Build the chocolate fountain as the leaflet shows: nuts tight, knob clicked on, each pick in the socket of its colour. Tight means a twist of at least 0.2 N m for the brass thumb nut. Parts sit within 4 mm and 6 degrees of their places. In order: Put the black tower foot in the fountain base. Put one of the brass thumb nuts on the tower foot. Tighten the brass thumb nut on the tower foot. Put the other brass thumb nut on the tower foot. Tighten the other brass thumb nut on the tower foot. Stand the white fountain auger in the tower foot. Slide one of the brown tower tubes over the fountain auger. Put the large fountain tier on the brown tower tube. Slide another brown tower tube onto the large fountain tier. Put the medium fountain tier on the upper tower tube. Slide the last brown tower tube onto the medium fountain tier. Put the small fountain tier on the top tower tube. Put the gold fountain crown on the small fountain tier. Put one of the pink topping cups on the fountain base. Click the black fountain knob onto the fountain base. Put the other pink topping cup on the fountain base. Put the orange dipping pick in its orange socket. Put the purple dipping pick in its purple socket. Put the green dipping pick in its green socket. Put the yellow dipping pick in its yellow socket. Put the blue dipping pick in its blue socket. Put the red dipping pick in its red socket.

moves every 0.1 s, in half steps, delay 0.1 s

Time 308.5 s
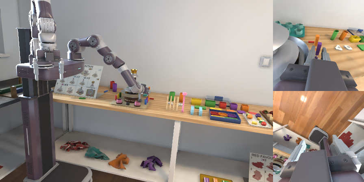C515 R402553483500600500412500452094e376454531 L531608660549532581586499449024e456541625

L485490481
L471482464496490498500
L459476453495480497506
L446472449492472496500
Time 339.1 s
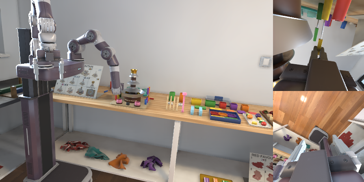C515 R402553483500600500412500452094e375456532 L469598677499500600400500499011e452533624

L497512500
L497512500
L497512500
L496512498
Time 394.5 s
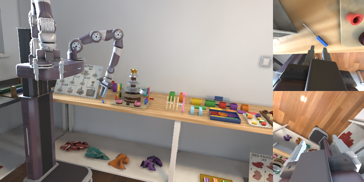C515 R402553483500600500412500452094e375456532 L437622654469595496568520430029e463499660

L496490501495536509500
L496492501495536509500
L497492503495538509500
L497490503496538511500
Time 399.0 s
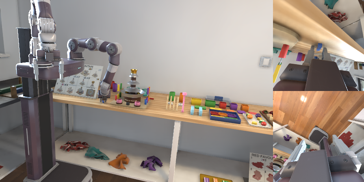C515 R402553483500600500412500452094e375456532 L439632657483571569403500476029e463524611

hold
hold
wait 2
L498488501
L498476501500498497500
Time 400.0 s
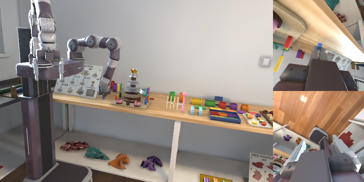C515 R402553483500600500412500452094e375456532 L440624655484573567404504472011e463515611

L533450461489476473500
L537452460489476473500
L540454460489476473500
L541454462489476473500
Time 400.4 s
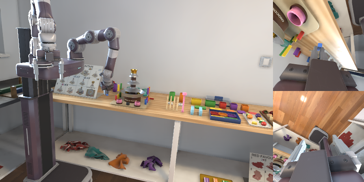C515 R402554483500600500412500452094e375456532 L448613646489581557413520455011e460499611

L545456464489476473500
L548456467489476473500
L550454470487476472500
L551454471487476472500
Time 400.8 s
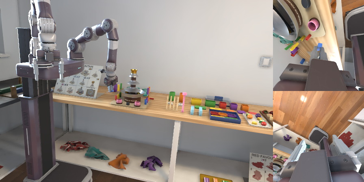C515 R402554483500600500412500452094e375456532 L457603638497587549428532438011e455486613

L554456474489476473500
L555456476489476473500
L559456481487476472500
L560456485487476472500
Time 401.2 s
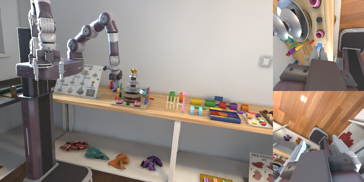C515 R402554483500600500412500452094e375456532 L468595633506591542445538426011e450476616

L561456489489476473500
L563456493489476473500
L564458497487478472500
L565460501489478470500
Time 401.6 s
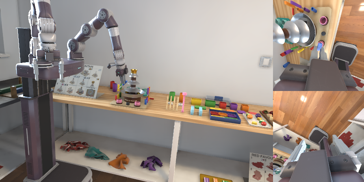C515 R402553483500600500412500452094e375456532 L483585630518592535470539413011e446470620

L566462508489476470500
L567466513487476472500
L566470518489476473500
L569474522490476472500
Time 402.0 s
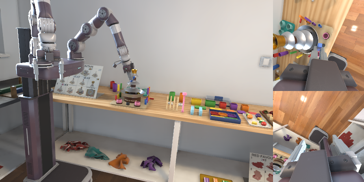C515 R402554483500600500412500452094e375456532 L495579631530590532491536407011e445467624

L568480527489476470500
L568488533487478472500
L564498538487478472500
L561510541489476470500
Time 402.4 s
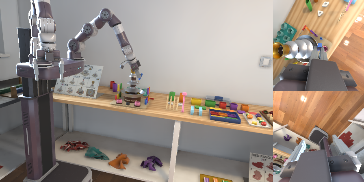C515 R402553483500600500412500452094e375456532 L512575637543585530516526405011e448469628

L551526538489476470500
L543542534489478470500
L533552528489478470500
L522558521489478473500
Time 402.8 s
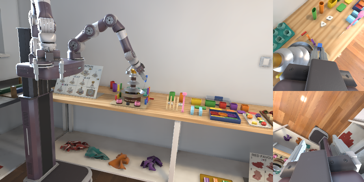C515 R402553483500600500412500452094e375456532 L523581645554578532537513408011e454476632

L510556510490482475500
L503548503492486481500
L498534501496492488500
L497520500
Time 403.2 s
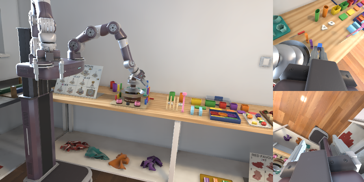C515 R402553483500600500412500452094e375456533 L525592647561571535549500413011e460488632

hold
hold
hold
L496506498
L495514494
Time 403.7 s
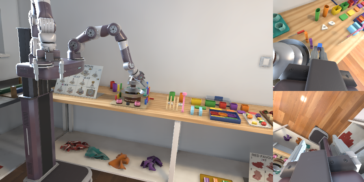C515 R402553483500600500412500452094e375456533 L525594647562570535550500413011e461491631

L495522494
L496524498
L497526500
L498530501
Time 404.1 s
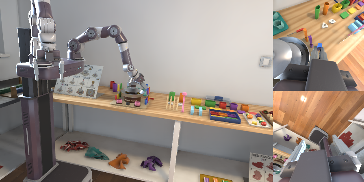C515 R402553483500600500412500452094e375456533 L525598646562570535550500413011e462494630

L497536500
L497540500
L497534500
L498526501
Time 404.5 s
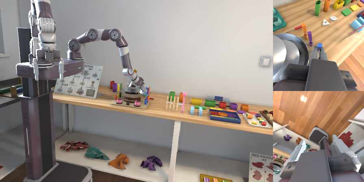C515 R402553483500600500412500452094e375456533 L525606646562570535550500413011e464501630

hold
L498502501
hold
hold
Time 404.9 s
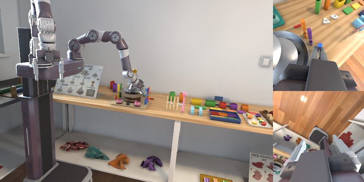C515 R402553483500600500412500452094e375456533 L525609646562570535550500413011e465504630

L497502503500500503513
hold
hold
L498496501
